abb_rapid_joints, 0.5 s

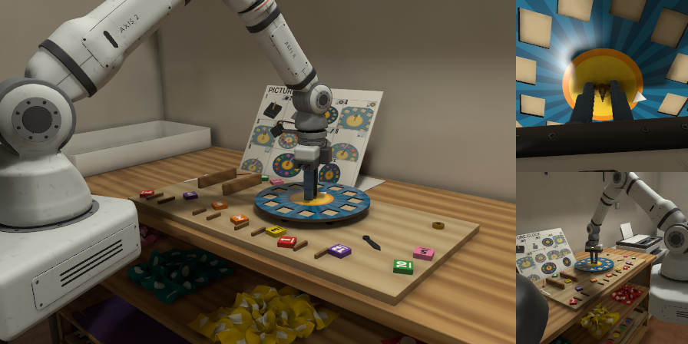R joints 32 46 96 2 37 -124, 548 -294 856, 1 2 -100, 100 2 1, 20. Torso joints 533. Base. Camera -443 -612 1201, 88 40 -27, 41 -91 -3
MoveAbsJ [31.6,46.5,96.3,1.8,37.2,-124.1], vmax, fine, tool0;
g_MoveTo 19.6;
Set_torso [532.8];
Set_base [0.0,0.0,0.0];

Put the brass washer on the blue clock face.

MoveAbsJ [31.2,46.6,96.7,1.2,36.4,-122.5], vmax, fine, tool0;
g_MoveTo 9.8;
